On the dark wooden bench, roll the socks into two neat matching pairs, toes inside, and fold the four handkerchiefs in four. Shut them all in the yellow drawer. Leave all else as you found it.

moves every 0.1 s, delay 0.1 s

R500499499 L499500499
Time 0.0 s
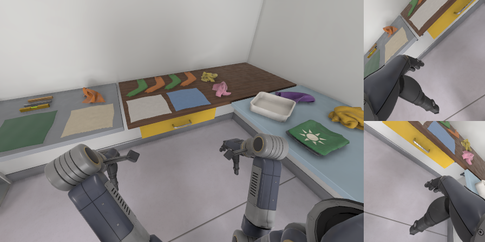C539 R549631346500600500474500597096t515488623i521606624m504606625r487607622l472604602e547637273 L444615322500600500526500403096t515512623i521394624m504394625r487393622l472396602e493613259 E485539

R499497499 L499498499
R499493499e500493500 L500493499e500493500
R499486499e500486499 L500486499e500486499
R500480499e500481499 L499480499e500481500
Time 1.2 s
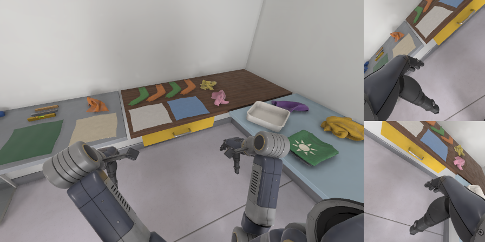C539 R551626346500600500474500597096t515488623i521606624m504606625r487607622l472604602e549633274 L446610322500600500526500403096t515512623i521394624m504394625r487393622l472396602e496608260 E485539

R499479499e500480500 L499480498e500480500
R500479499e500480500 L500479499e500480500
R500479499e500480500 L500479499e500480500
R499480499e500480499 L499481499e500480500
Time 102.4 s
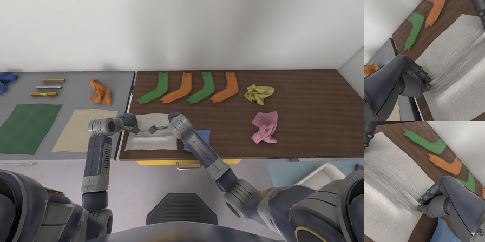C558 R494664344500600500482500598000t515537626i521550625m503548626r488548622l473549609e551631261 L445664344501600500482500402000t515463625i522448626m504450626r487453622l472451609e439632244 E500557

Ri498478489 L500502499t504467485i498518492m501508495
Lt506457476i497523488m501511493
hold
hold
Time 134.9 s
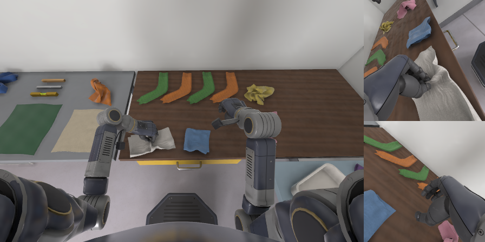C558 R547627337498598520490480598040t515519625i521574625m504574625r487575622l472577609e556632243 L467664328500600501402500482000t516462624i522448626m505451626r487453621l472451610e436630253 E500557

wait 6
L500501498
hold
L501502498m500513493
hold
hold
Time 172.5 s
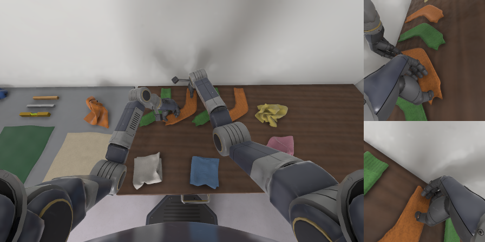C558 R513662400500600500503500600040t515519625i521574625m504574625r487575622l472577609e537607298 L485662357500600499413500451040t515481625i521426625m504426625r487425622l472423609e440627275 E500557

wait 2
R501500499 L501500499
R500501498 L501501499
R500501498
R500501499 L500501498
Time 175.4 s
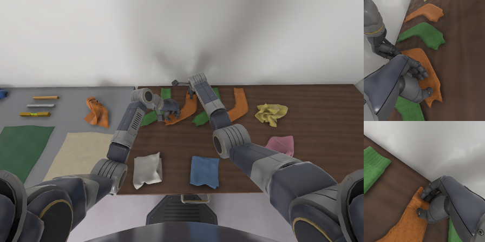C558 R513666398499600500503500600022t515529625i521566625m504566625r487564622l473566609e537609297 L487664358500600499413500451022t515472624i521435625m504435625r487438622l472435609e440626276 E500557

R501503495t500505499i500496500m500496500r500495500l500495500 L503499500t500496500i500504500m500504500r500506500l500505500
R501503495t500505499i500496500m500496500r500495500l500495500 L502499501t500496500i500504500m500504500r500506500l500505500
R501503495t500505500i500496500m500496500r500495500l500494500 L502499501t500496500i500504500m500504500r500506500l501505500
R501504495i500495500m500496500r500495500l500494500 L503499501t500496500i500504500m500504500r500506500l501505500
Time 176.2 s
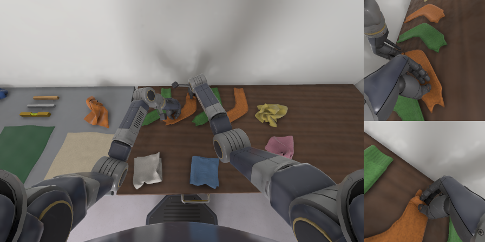C558 R513666396499600501503500600002t515539625i521555626m504556625r487550622l472551610e538612295 L489664359500600499413500451002t516463624i521446625m504445625r487451622l472446609e441626278 E500557

R501504497t500505500i500494499m500496500 Lt499496500m500505500
Rt500506500i500493499m500495500 L500501499t500496500
R501504497t500505499i500497499m500495500 L501503499t501496499i499503499m500501500
Rt500502499m500494500 L501503499t502484494i499511496m500503498r500504500l500503500
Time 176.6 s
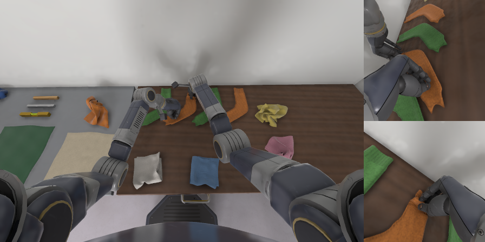C558 R513665396499600501503499600000t515539626i521554627m504552626r487547622l472549610e538612295 L489665359500600499413500451000t515459624i521449626m504449625r487449621l472447609e441626277 E500557

Rt501512496i500492497m501497498 L500502499t504471486i498518492m501507496l500504500
Rt503527489i499484494m501494496 Lt506463478i497523488m501510494
Rt505540479i498477490m501491494 Lm501509495
Rt506543475i496475488m501488493 Lt506468480
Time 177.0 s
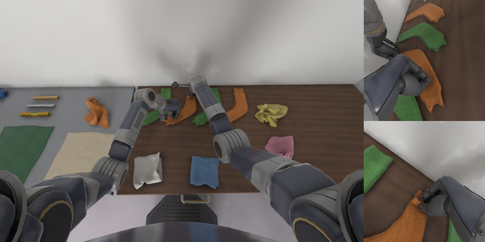C558 R513665396499600500503500600000t515540625i522553626m504552626r487547622l472549610e538612295 L489665359500600500413500451000t514453622i522450625m505450624r487453621l472451609e441626277 E500557

hold
Lt506469481m499509495
hold
hold
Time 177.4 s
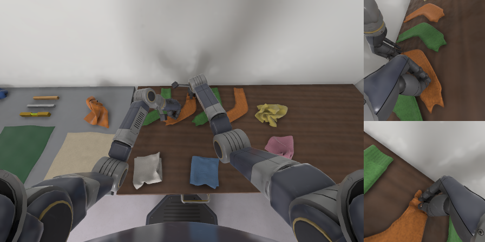C558 R513665396499600500503500600000t516540625i523552626m506552626r487547622l472549610e538612295 L489665359500600499413500451000t514453622i522450625m505450624r487453621l472451609e441626277 E500557

L500499500
L500497500t505477487i497516492m500504497r500496501l499497501
L500495499t502500498i499499498m499491500r500488501l498487501
L499494499t501522502i500481500m499480501r500478502l499475500
L498494499t501528503i499481501m499477502r500477501l501478499
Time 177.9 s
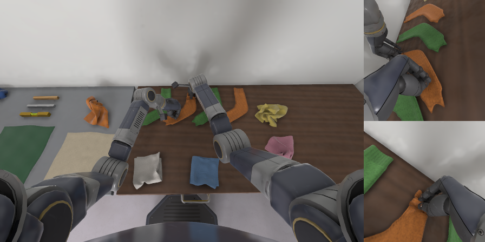C558 R513665396499600500503500600000t516540625i523552626m506552626r487547622l472549610e538612295 L489664359500600499413500451000t514454621i522447625m504445624r487445622l471442610e441626277 E500557

L498494499i499481501m500485501r500487499
L497494498501500501500r500493498l501495499
L497495498i499496499l501498500
L497498498
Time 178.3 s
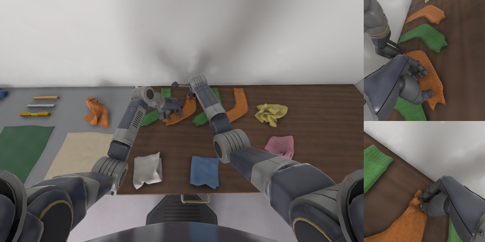C558 R513665396499600500503500600000t516540625i523552626m506552626r487547622l472549610e538612295 L488662359499600500413500451039t515480624i521426626m504426625r487427621l472424609e440626277 E500557

L496499498
L496500497
L496500497
L497500498
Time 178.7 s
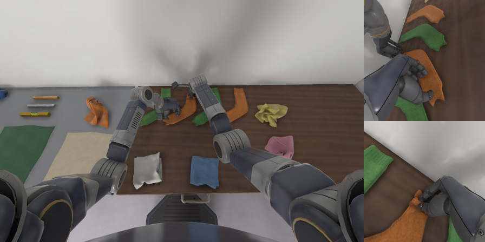C558 R513665396499600500503500600000t516540625i523552626m506552626r487547622l472549610e538612295 L486662358499600500413500451040t515481624i521426625m504426625r487425621l473423609e440626276 E500557

L498501498
hold
hold
L500499500
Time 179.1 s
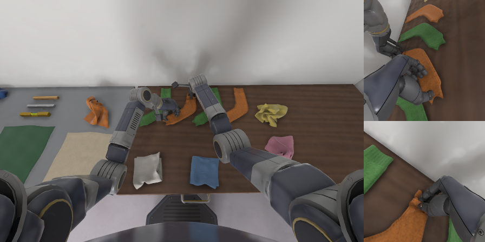C558 R513665396499600500503500600000t516540625i523552626m506552626r487547622l472549610e538612295 L485662358499600500413500451040t515481624i521426625m504426625r487425621l473423609e440627275 E500557

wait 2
L500501499
L500502499
L500503499
L500504499
L500505500
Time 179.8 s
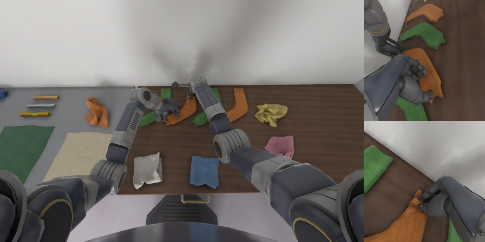C558 R513665396499600500503500600000t516540625i523552626m506552626r487547622l472549610e538612295 L485663357499600500413500451040t515481624i521426625m504426625r487425621l473423609e440627275 E500557

L500505500500500499500
L500503499
L500502499
hold
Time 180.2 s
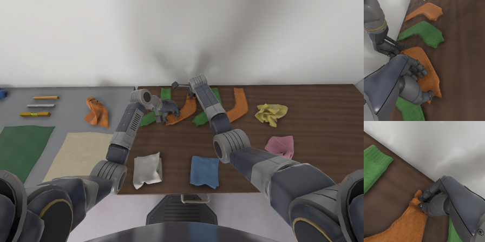C558 R513665396499600500503500600000t516540625i523552626m506552626r487547622l472549610e538612295 L485665357500600500413500451040t515481624i521426625m504426625r487425621l473423609e440627275 E500557

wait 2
L500500499
L500501499
L500502500
hold
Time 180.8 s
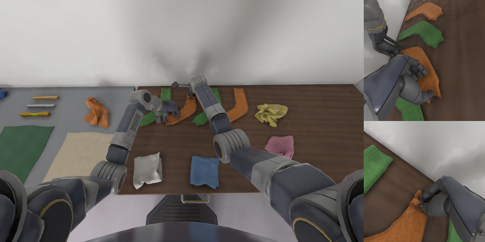C558 R513665396499600500503500600000t516540625i523552626m506552626r487547622l472549610e538612295 L485665357500600500413500451040t515481624i521426625m504426625r487425621l473423609e440627275 E500557

L500502499
hold
L500502499
L500503499m499499500
Li501499501
Lt499500500
hold
L500504499
Li500498500m500499501
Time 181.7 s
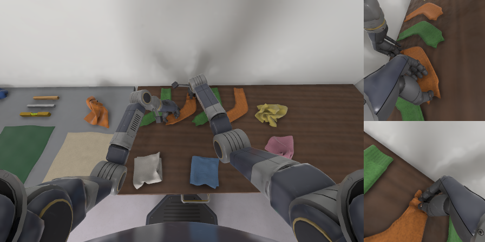C557 R512667401499600501502499600000t516541625i523553626m506552626r487547622l472549610e536613300 L484667363501600501413501450040t515481624i521426626m504426625r487425621l473423609e439628279 E500557

hold
L500504499499500501500m501499501
hold
Li500498500
hold
L501503499t500494500i500504500m500505500r500505500l500504500
L502503499
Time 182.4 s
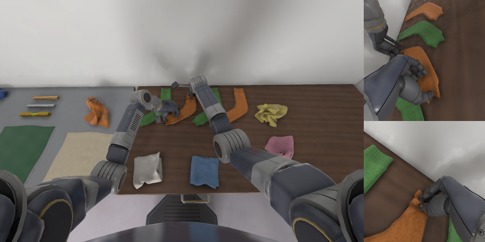C557 R512667401499600501502500600000t516541625i523553626m506552626r487547622l472549610e536613300 L484667363501600500413501450038t515480624i521427625m504427625r487426621l473424609e439628280 E500557

L503504500i500505500m500505500l500504500
L503504500t500495500i500505500m500505500r500504500l500504500
Li500505500m500505500r500504500l500504500
L502504500t500495500i500505500m500505500r500504500l500505500
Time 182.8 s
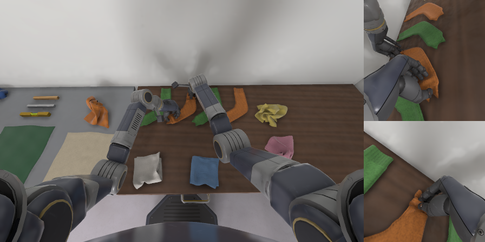C557 R511667401499600501502500600000t516541625i523553626m506552626r487547622l472549610e536613300 L485667363500600500413501450025t515474625i521433625m504434625r487433621l473430609e439628281 E500557

L502503500t500495500i500505500m500505500r500504500l500505500
L502503500t500495500i500505500m500504500r500504500l500505500
L503503500t500495500i500505500m500505500r500504500l500506500
L503504500t500495500i500505500m500505500r500504500l500506500
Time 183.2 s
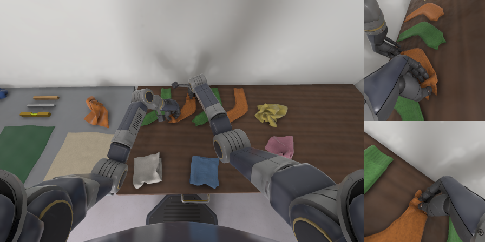C557 R511667401499600500502500600000t516541625i523553626m506552626r487547622l472549610e536613300 L486667364500600500413500450014t515469625i521439625m504440625r487438621l472437609e439628281 E500557

L502503500t500495500i500505500m500504500r500504500l500506500
L502503500t500494500i500505500m500505500r500504500l500506500
L502503500t500494500i500505500m500505500r500504500l500506500
L502503500t500494500i500505500m500505500r500504500l500506500
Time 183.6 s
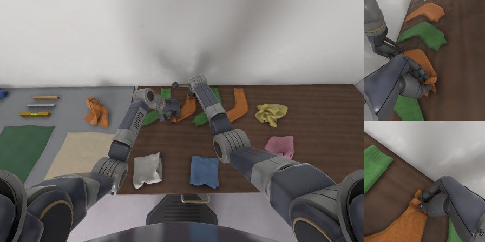C557 R511667401499600500502500600000t516541625i523553626m506552626r487547622l472549610e536613300 L487667365500600500413500450002t514463625i521445626m504446625r487443621l472444610e440627282 E500557

L502503499t501493500i500505500m500505500r500505500l501506500
Lt501492499i500506499m500505500r500505500l501505500
Lt501496499i500506499m500506500r500505500
Lt501487495i499507497m500503498r500506500
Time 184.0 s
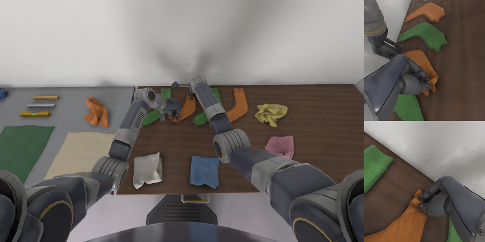C557 R512667401499600501502500600000t516541625i523553626m506552626r487547622l472549610e536613300 L488667365500600500413500450000t514462626i522448626m504449626r487449621l473451610e440627283 E500557

Lt503471488i498515494m500507496
Lt505457478i497522489m501510493
Lt506455475i497524488m501511493
hold
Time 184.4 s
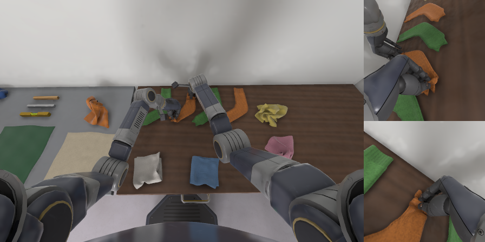C557 R511667401499600500502500600000t516541625i523553626m506552626r487547622l472549610e536613300 L488667365500600500413500450000t514460625i522447626m504450625r487453621l473451610e440627282 E500557

hold
Lt506457476m503510495
R500502498 L500501499
R500499498 L500498499
R501495498 L501494499
